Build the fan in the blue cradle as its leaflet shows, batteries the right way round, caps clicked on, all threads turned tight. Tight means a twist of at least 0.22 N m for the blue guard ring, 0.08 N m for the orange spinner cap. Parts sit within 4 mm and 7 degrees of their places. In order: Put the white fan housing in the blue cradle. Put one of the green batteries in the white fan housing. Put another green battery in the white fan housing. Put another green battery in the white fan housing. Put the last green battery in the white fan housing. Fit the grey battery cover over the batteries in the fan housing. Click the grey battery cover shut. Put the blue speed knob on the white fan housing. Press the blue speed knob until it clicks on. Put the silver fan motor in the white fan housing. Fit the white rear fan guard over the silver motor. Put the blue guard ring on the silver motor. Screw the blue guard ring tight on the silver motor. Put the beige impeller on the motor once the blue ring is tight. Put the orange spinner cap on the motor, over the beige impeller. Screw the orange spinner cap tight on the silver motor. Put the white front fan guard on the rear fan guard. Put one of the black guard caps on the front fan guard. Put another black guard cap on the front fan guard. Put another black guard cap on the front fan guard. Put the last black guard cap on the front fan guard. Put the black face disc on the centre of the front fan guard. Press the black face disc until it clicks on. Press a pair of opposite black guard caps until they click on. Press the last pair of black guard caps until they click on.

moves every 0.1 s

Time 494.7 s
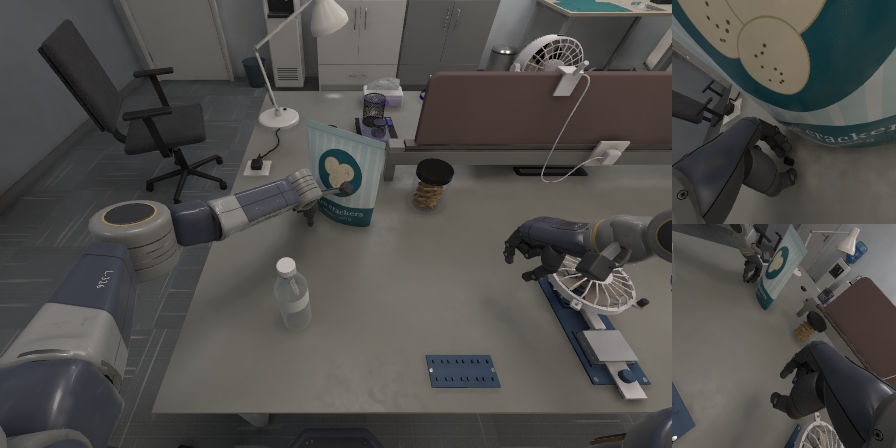C548 R582615324500600500457500590013t516527625i515567626m507543574r490540566l478539560e610607239 L478655391500600500518500402024t515473624i524433625m506435625r490460566l478461560e428582311 E500548

Lt500497500i500504500m500504500
Lt500497500i500504500m500504500
Li500504500
Lt500497500i500504500m500504500
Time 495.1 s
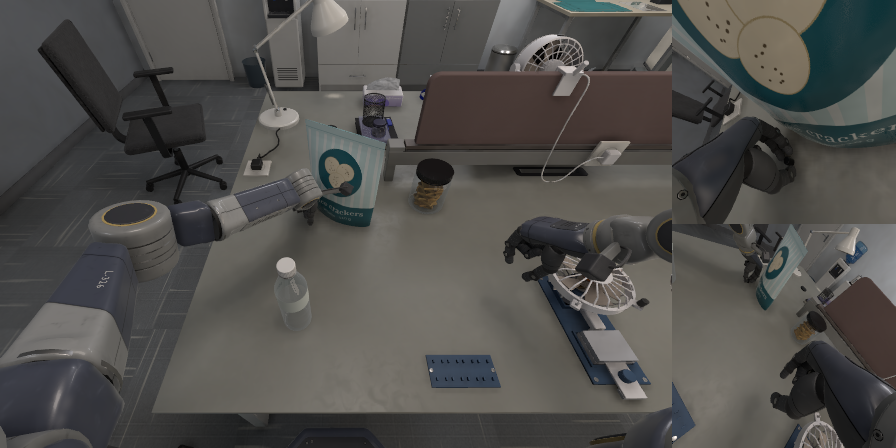C548 R582615324500600500457500590013t516527625i515567626m507543574r490540566l478539560e610607239 L478655391500600500518500402015t515469624i524438625m506440625r490460566l478461560e428582311 E500548

Lt500497500i500504500m500504500
Lt500497500i500505500m500504500
Lt500497500i500505500m500504500
Lt499499500i500505500m500504500
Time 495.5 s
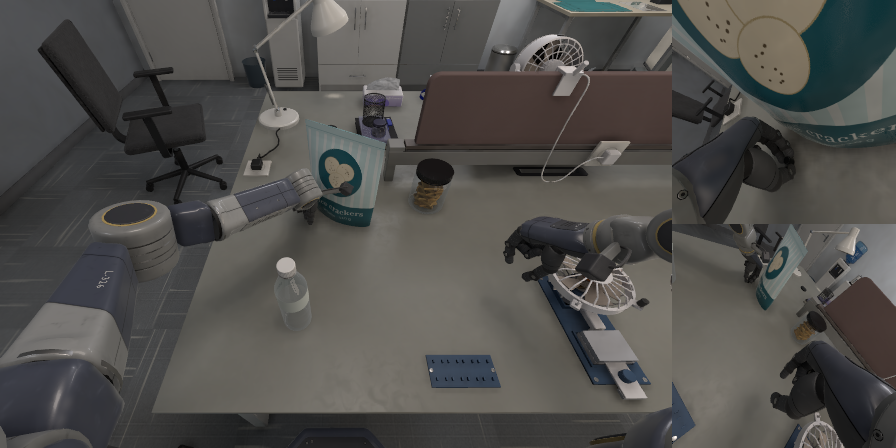C548 R582615324500600500457500590013t516527625i515567626m507543574r490540566l478539560e610607239 L478655391500600500518500402007t515466624i524443626m506445625r490460566l478461560e428582311 E500548

Lt500501500i500500499m500502500
Lt500496499i499502499
Lt501490497i499503498m500502498r500500497l501500498
Lt501489497i499504499
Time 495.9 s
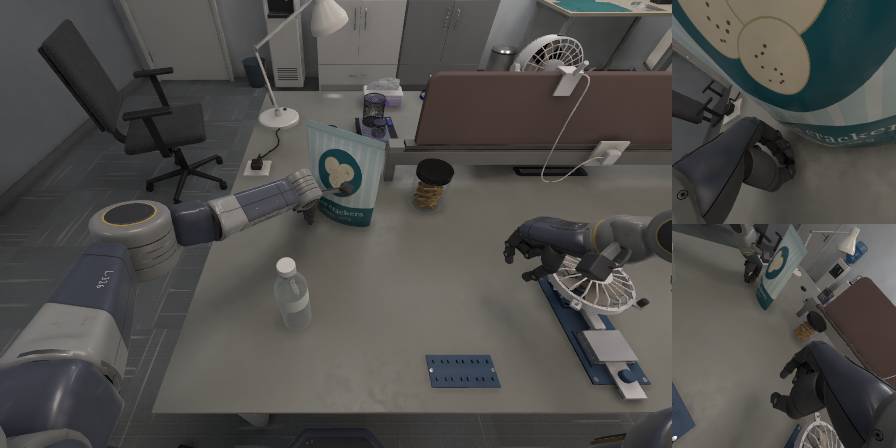C548 R582615324500600500457500590013t516527625i515567626m507543574r490540566l478539560e610607239 L478655391500600500518500402006t515466624i524444625m506446625r490460566l478461559e428582311 E500548

Lt501492498r500500497l501499497
L499493498m500503499r500500497l501500497
L499483497i499505498r500500497e496489502
L499472492r500500497l500500498e490483501
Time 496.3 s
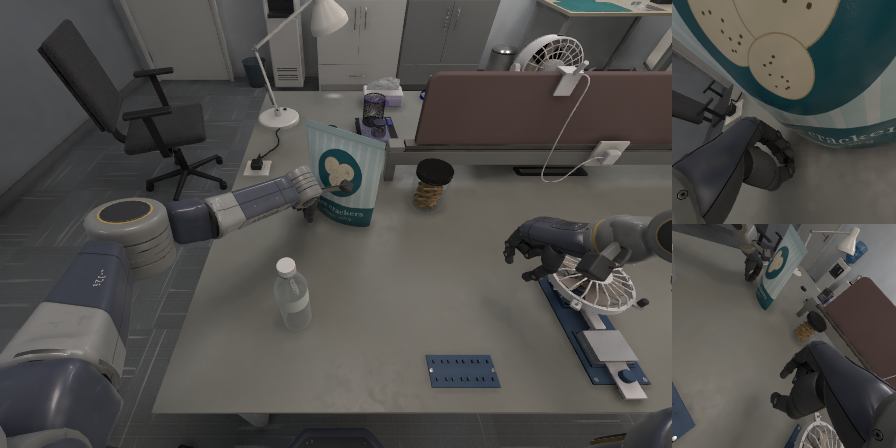C548 R582615324500600500457500590013t516527625i515567626m507543574r490540566l478539560e611607239 L478651391500600500518500402005t515465624i524444625m506446625r490460562l479460556e427580312 E500548

L498464484r500500497l500500498e483481499
L500460478500501500500t501492498m500504498l500500498e480480497
L504460474500502500500t501490497i499505499r500499497l500499498e483481497
L513464472499506500500l500499498e489482498
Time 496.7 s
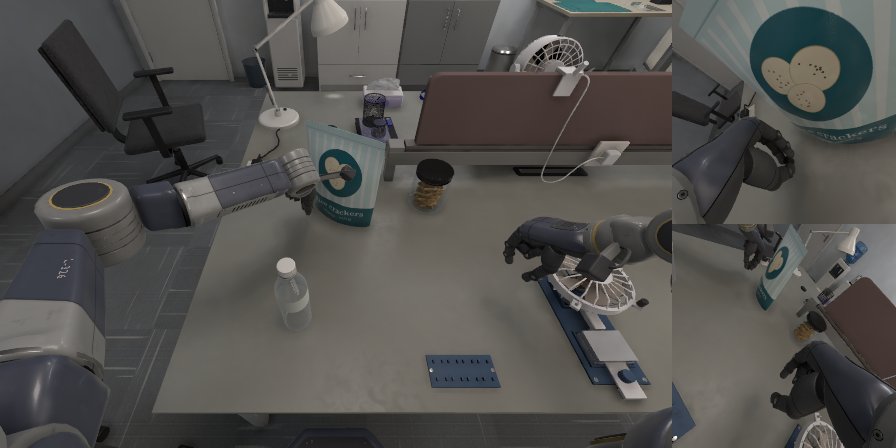C548 R582615324500600500457500590013t516527625i515567626m507543574r490540566l478539560e610607239 L479637384500600501517501401005t515465624i524445625m506446625r490460559l479460554e419571311 E500548

L524470470499513500500i499506498m499504498e494484499
L532476469499517500500r500499499l500499498e500487501
L536480469500519500500e504492502
L538485468500519500500e507495503
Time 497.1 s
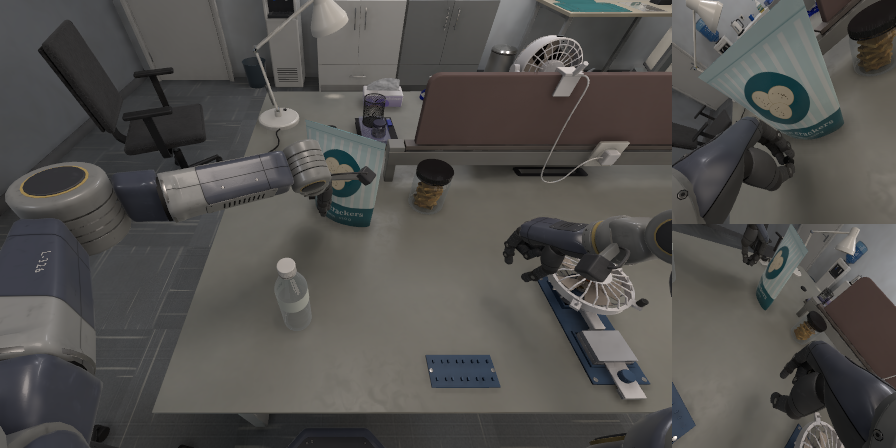C548 R582616324500600500457500590013t516527625i515567626m507543574r490540566l478539560e610607239 L492625370499600501493501400004t515464624i524445625m506447625r490459557l478459551e418566311 E500548

L539490467500519500500r499499499e510494504
L536495469499518500500
L530497474499516499500
L523499480500512499500
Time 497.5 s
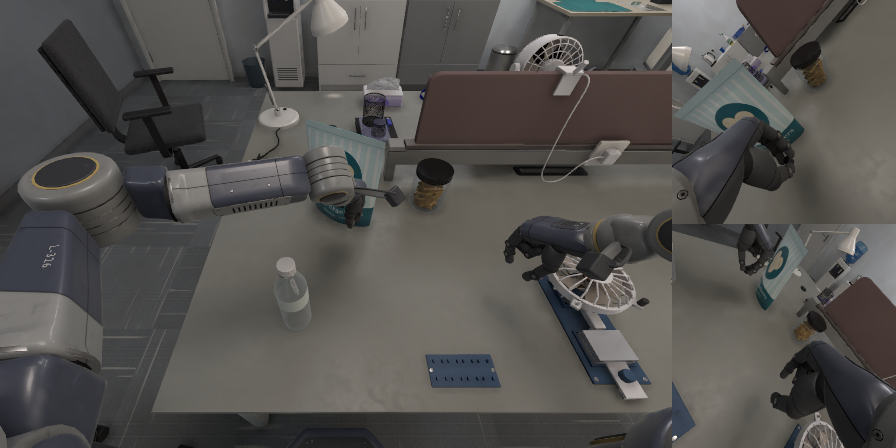C548 R582615324500600500457500590013t516527625i515567626m507543574r490540566l478539560e610607239 L508621357500600500467500406004t515464624i524445625m506447625r490458556l478458551e422564312 E500548

L515501486500508500500
L508501492500504500500
hold
hold
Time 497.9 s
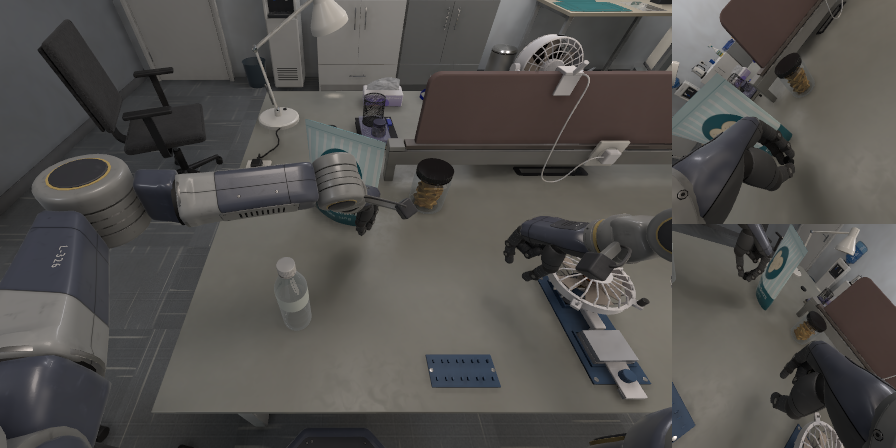C548 R582615324500600500457500590013t516527625i515567626m507543574r490540566l478539560e611607239 L512621353500600500460500408004t515464624i524445625m506447625r490458556l478458551e424565313 E500548

L499499499
hold
B500498500
B499492500
B499484500
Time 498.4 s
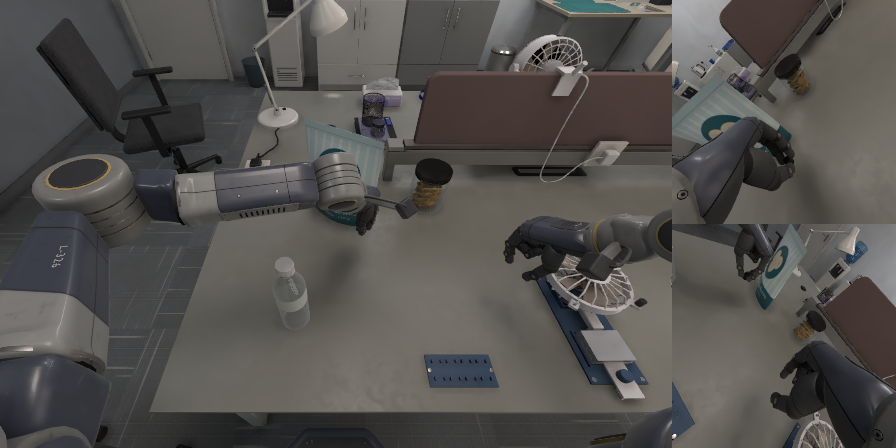C548 R583615324500600500457500590013t516527625i515567626m507543574r490540566l478539560e611607239 L513621353500600500460500408004t515464624i524445625m506447625r490458556l478458551e425565313 E500548

L501499499500501500500 B499475500
B498466500
B497458500
B497452500
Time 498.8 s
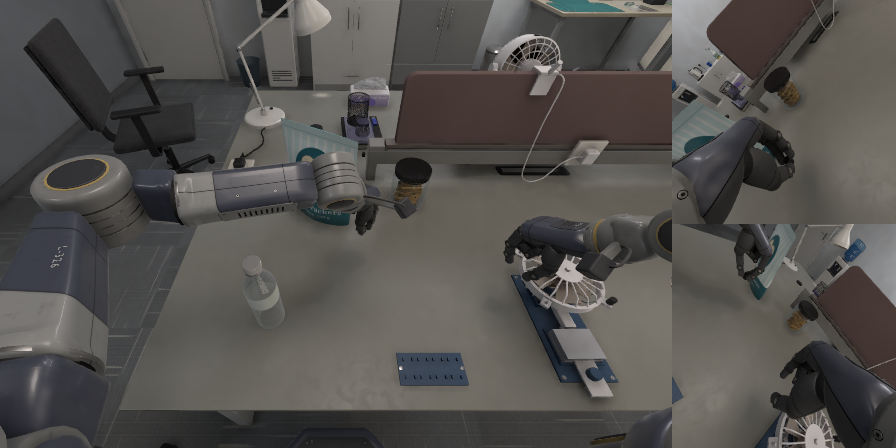C548 R582615324500600500457500590013t516527625i515567626m507543574r490540566l478539560e609607239 L512621353500600500459500409004t515464624i524445625m506447625r490458556l478458551e422565313 E500548

B496447500
B496443500
B496439500
L500500499 B496436500
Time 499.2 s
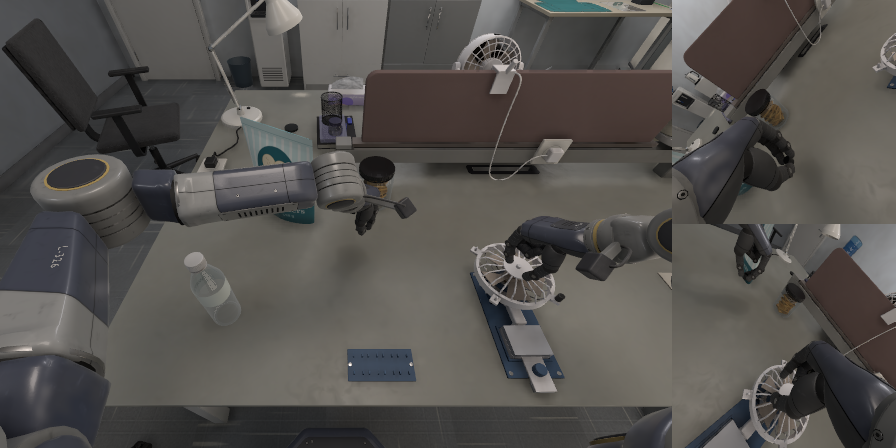C548 R582615324500600500457500590013t516527625i515567626m507543574r490540566l478539560e607607239 L512621353500600500459500409004t515464624i524445625m506447625r490458556l478458551e421565313 E500548

B496435500
B496435500
B496437500
B496439500
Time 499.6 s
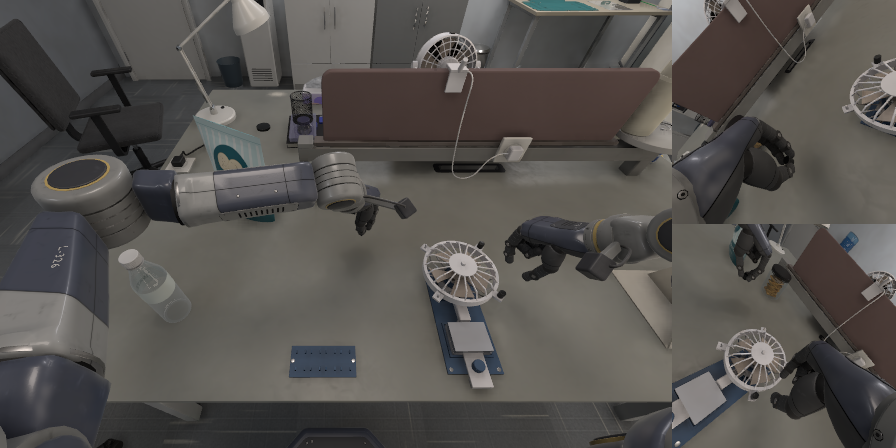C548 R582615324500600500457500590013t516527625i515567626m507543574r490540566l478539560e607607240 L512622353500600500459500409004t515464624i524445625m506447625r490458556l478458551e420565313 E500548

B496442500
B496447500
B496453500
B497460500
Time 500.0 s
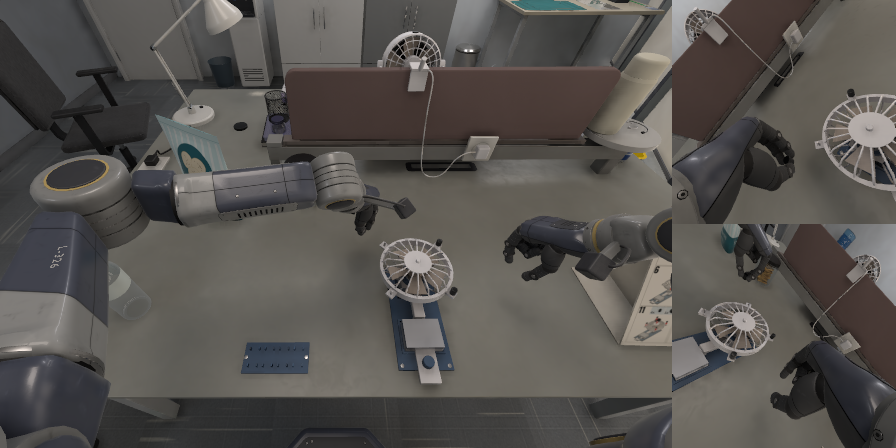C548 R582615324500600500457500590013t516527625i515567626m507543574r490540566l478539560e610607239 L512622353500600500459500409004t515464624i524445625m506447625r490458556l478458551e423565313 E500548

B498467500
B499475500
B499483500
Lt502490497i498506498r500499500 B499492500
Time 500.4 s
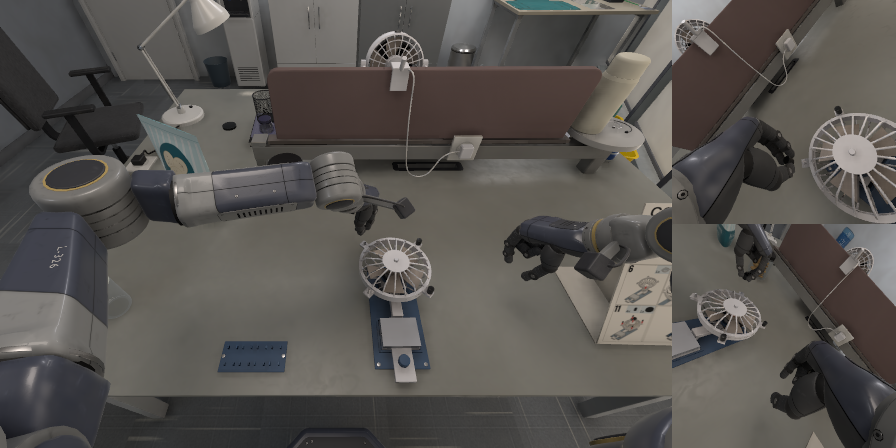C548 R581615324500600500457500590013t516527625i515567626m507543574r490540566l478539560e609607239 L512622353500600500459500409004t515464624i524445625m506447625r490458556l478458551e422565313 E500548

hold
hold
hold
hold
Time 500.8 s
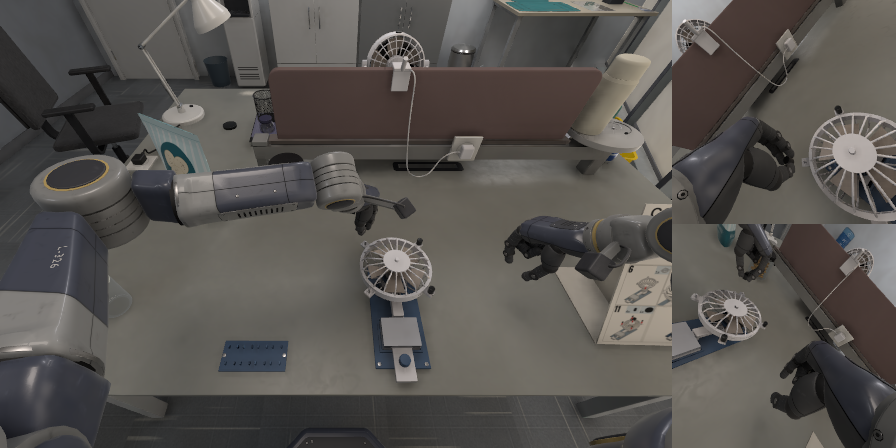C548 R582615324500600500457500590013t516527625i515567626m507543574r490540566l478539560e611607239 L512621353500600500459500409004t516464624i524445626m506447625r490457556l478458551e424565313 E500548

hold
hold
hold
hold
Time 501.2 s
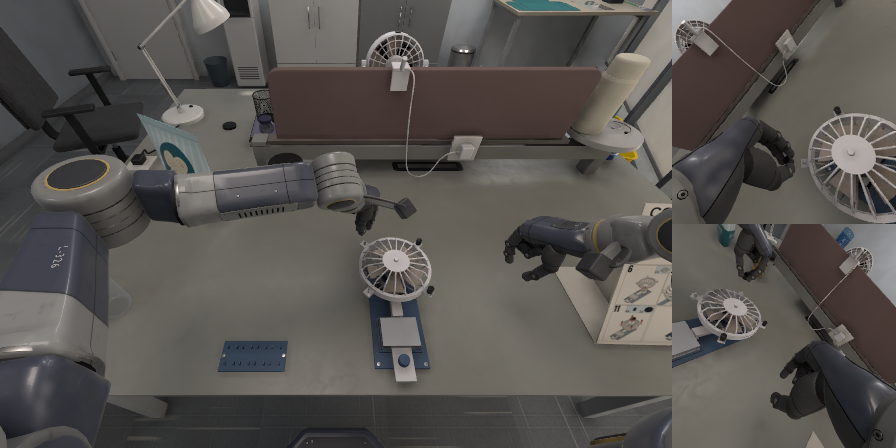C548 R582615324500600500457500590013t516527625i515567626m507543574r490540566l478539560e611607239 L512621353500600500459500409004t516464624i524445626m506447625r490457556l478458551e424565313 E500548

L502508501
L505516503
L504517502
L501514500
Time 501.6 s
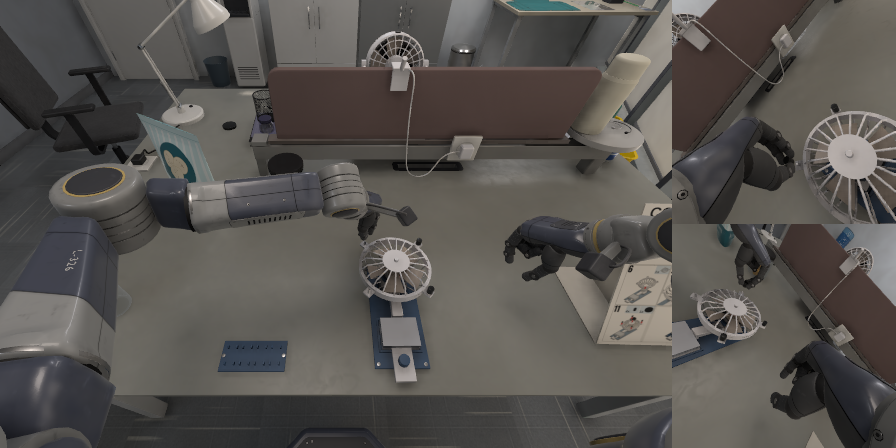C548 R582615324500600500457500590013t516527625i515567626m507543574r490540566l478539560e610607239 L514628354500600500459500409004t516464624i524445626m506447625r490457556l478458551e426568313 E500548

L499510499
L499506499
L499503499
hold
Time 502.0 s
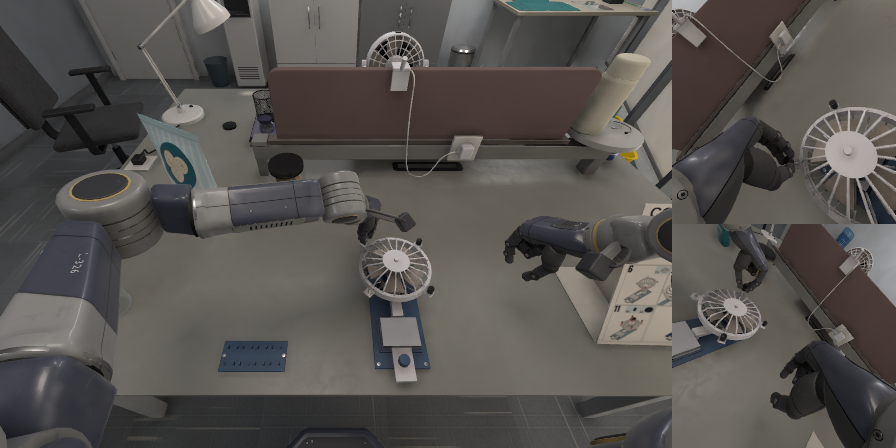C548 R582615324500600500457500590013t516527625i515567626m507543574r490540566l478539560e611607239 L514630354500600500459500409004t516464624i524445626m506447625r490457556l478458551e426570313 E500548

hold
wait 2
L499501500
L499503500
L499503500
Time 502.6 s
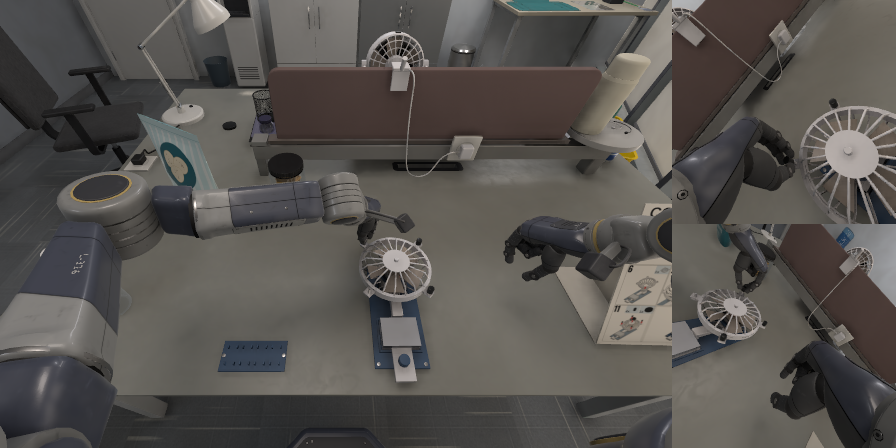C548 R582615324500600500457500590013t516527625i515567626m507543574r490540566l478539560e611607239 L514631355500600500459500409004t516464624i524445626m506447625r490457556l478458551e426571313 E500548

L499502499
L499502499
L499503499e500499500
L499503499
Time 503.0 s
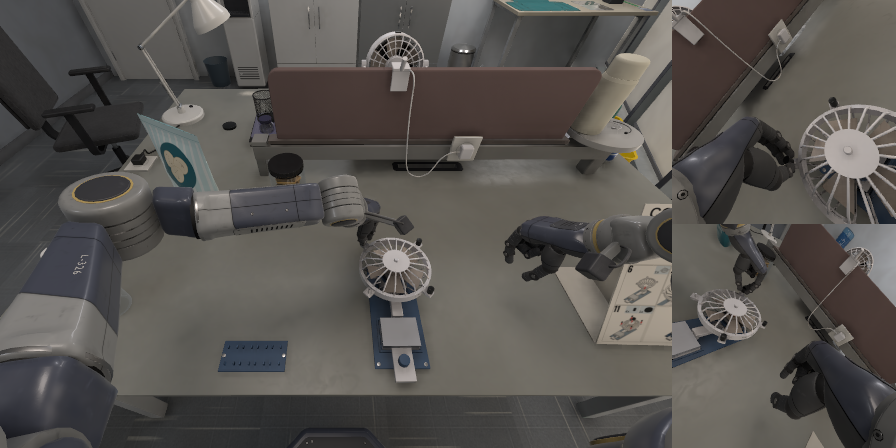C548 R582615324500600500457500590013t516527625i515567626m507543574r490540566l478539560e611607239 L514632355500600500459500409004t516464624i524445625m506447624r490457556l478458551e426571313 E500548

hold
L499502499
L499502499
Lt501490497i498507497m500503499
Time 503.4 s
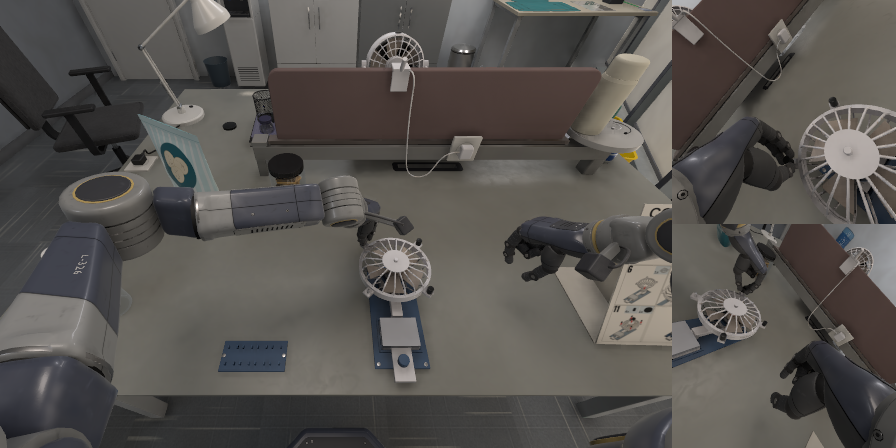C548 R582615324500600500457500590013t516527625i515567626m507543574r490540566l478539560e610607239 L514633355500600500459500409003t516464624i524445625m506447624r490457556l478458551e426571313 E500548

hold
hold
L499500498
L499497498
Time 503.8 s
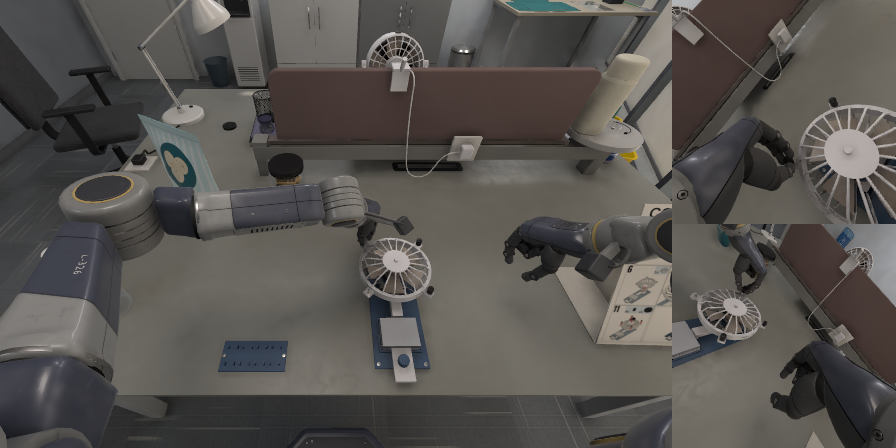C548 R582615324500600500457500590013t516527625i515567626m507543574r490540566l478539560e610607239 L514633355500600500459500409004t515464624i523445625m506446625r490457556l478458551e426571313 E500548

L499494499
L499492499
L499494499
hold
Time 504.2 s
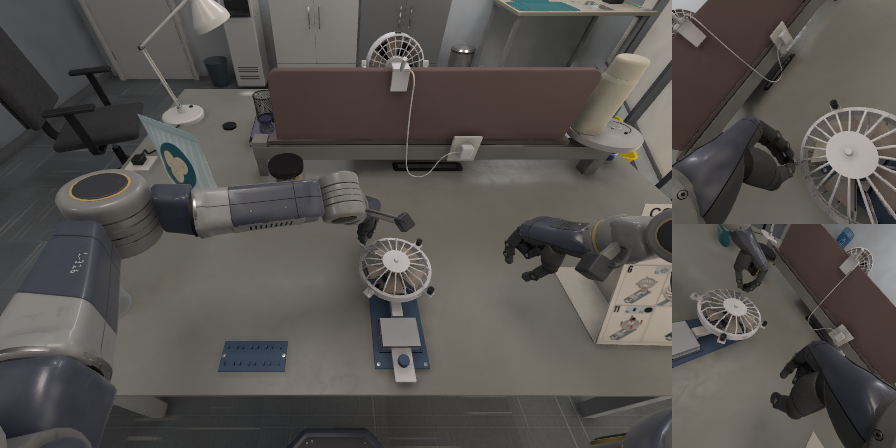C548 R582615324500600500457500590013t516527625i515567626m507543574r490540566l478539560e610607239 L514631355500600500459500409004t515464624i523445625m506446625r490457556l478458551e426570313 E500548

hold
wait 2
L500501499
L500504499
L500504498
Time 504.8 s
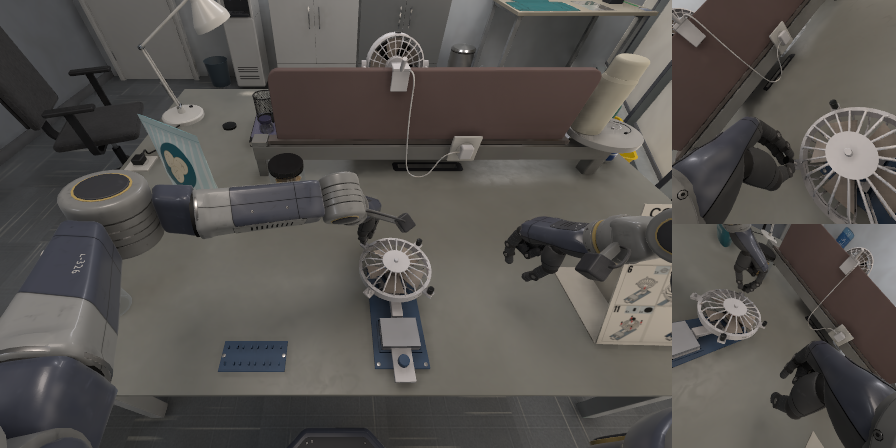C548 R582615324500600500457500590013t516527625i515567626m507543574r490540566l478539560e610607239 L514631355500600500459500409004t515464624i523445625m506446625r490457556l478458551e426571313 E500548

L499503499
L499502499
L499502499
L499502499
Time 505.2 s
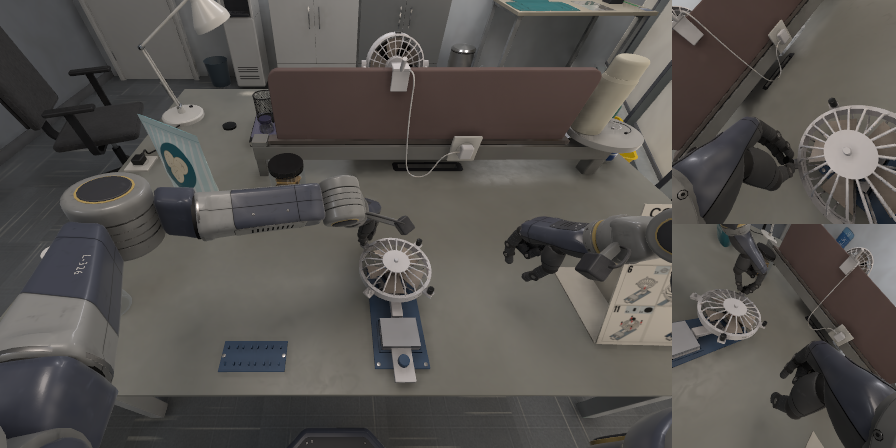C548 R582615324500600500457500590013t516527625i515567626m507543574r490540566l478539560e610607239 L514633355500600500459500409004t515464624i523445625m506446625r490457556l478458551e426571313 E500548

L499502499
L499501499
hold
L499500499
hold
